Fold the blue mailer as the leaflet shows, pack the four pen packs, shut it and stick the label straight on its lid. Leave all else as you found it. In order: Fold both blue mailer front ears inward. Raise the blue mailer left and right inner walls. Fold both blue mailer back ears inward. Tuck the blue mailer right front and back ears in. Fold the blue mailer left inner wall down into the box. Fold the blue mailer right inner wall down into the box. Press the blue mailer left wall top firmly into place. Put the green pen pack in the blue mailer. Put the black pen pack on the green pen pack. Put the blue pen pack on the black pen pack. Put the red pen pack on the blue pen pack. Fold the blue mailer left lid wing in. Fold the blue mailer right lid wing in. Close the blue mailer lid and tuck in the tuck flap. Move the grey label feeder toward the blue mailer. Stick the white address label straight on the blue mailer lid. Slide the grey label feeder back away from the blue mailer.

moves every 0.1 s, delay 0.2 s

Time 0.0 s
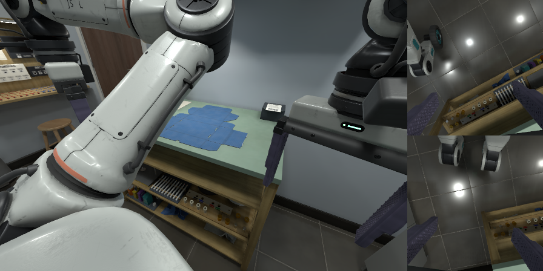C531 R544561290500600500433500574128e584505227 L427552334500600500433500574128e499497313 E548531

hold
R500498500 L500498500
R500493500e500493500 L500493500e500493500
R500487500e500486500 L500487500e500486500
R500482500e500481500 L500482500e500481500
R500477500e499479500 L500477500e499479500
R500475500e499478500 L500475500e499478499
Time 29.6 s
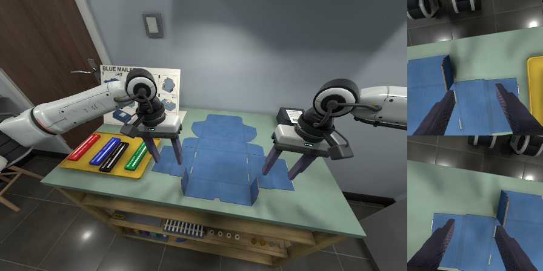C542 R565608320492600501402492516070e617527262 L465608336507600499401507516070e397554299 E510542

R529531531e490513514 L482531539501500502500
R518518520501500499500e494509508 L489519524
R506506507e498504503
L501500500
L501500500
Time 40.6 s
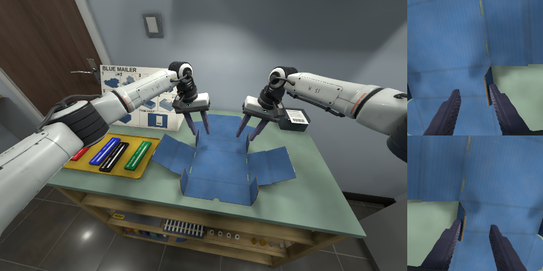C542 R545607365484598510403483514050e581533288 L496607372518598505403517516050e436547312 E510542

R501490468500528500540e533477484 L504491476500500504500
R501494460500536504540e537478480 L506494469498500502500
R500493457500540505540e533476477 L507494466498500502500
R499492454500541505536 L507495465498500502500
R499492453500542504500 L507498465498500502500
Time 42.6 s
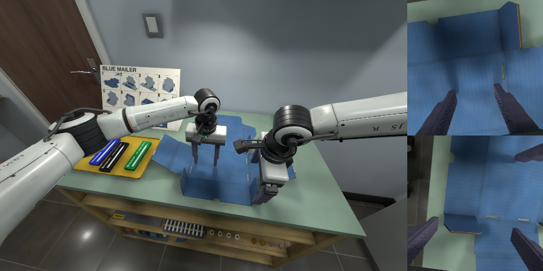C542 R542611315503598517515483597125e600512272 L502621341500600500401500515064e433556311 E510542

R502498508 L500523500
R503496514500499500500 L500521500
R502494515 L500518500
R502492516
R503489520
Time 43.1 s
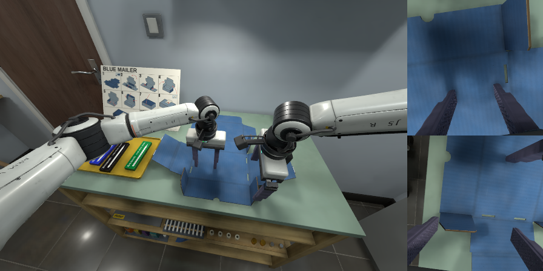C542 R543610319503598517514482597126e600513274 L502626342500600501401500514064e434559311 E510542

R504488526
R505491532
R505494536
R505499538
R505503538e488506510
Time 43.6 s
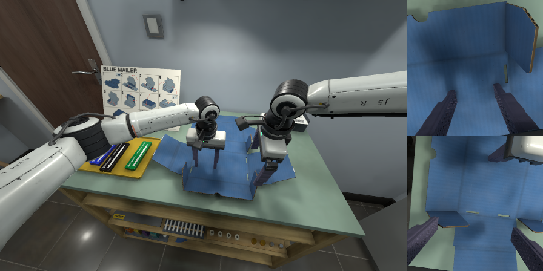C542 R544603330502599515514484598126e598513276 L502626342500600501401500514064e434559311 E510542

R504507535e488508510
R503510531e488510510
R502513529e488512510
R502512522e492509507
R501499498e505495496
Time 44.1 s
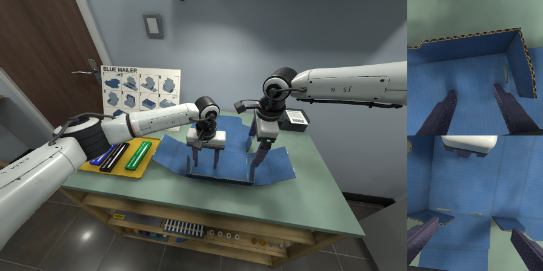C542 R546605348502599516514484598126e590519282 L502626342500600501401500514064e434559311 E510542

R499487476e516482486
R498489465e519481483
R498493466e516484484
R498487478
R500482497
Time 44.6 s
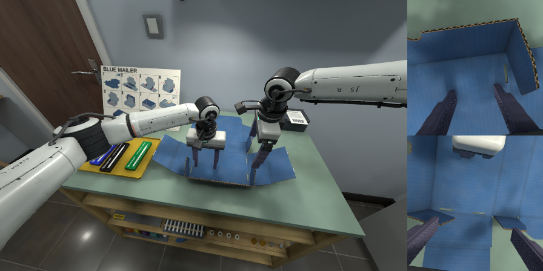C542 R545601336502598518514482597125e597513276 L502626342500600501401500514064e434559311 E510542

R504494525497500501500
R507510548496500501500
R508520555496500500500
R507524552497500500500
R505535540498500500500
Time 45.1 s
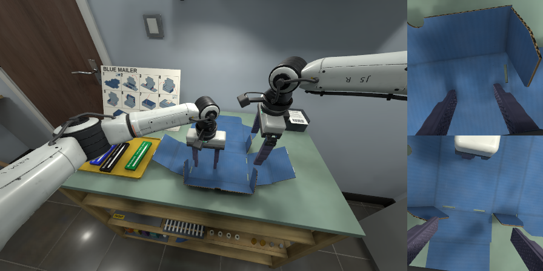C542 R547599347502599514515486598125e590518282 L502626342500600501401500514064e434559311 E510542

R504543527499500500500
R502536515500500500500
R501524506
R501512502
R500505502
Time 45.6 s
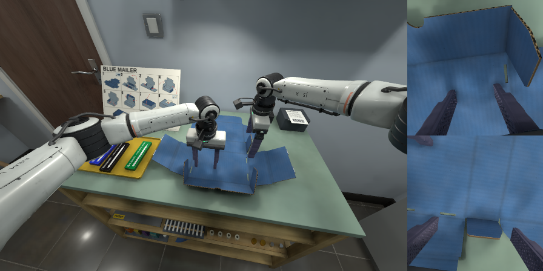C542 R549616362501599510515490598125e579533289 L502626342500600501401500514064e434559311 E510542

hold
hold
R501502502
hold
R501503503
R501504503
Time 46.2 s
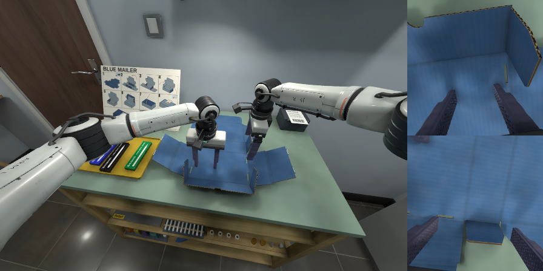C542 R549618362501599511515489598125e579534289 L502626342500600501401500514064e434559311 E510542

hold
hold
R500501495498500500500
R499499489497500500500
R499495490497500501500
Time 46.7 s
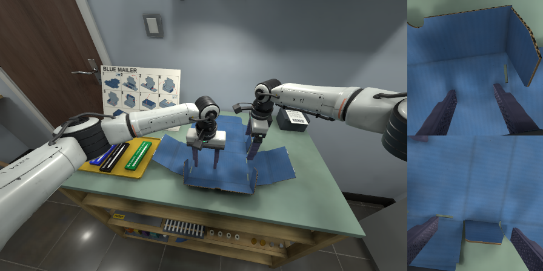C542 R549618362501599511515489598125e579534289 L502626342500600501401500514064e434559311 E510542

R499492492497500501500
R499489490496500500500
R497487486495500500500e503486496
R497486482494500501500
R497488478491500502500
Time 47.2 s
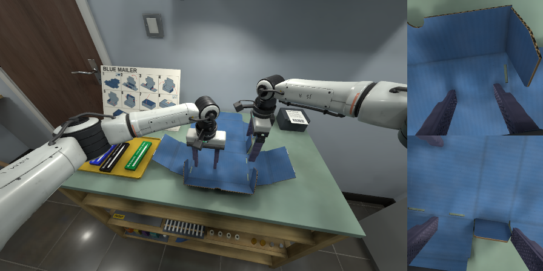C542 R548612355501600506515494599126e582528287 L502626342500600501401500514064e434559311 E510542

R496492474489500502500
R495496470488500501500
R495501468488500501500
R495505469489499502500
R496510473490499502500
